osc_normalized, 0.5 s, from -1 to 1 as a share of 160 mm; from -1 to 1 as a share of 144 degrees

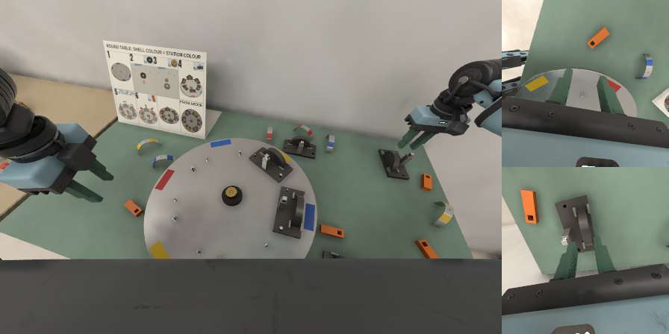R 551 -503 923, 0 -1 -100, 17 99 -1, 27. L 353 313 1008, 1 1 -100, 100 4 1, 40. Base. Head 0 54. Camera 182 0 1313, 59 0 -81, 0 -100 0

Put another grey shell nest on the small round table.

[0.007, 0.008, -0.240, -0.003, 0.000, 0.000, 0.51, 0.000, 0.000, 0.000, 0.000, 0.000, 0.000, 0.27, 0.000, 0.000, 0.000, 0.000, 0.000]
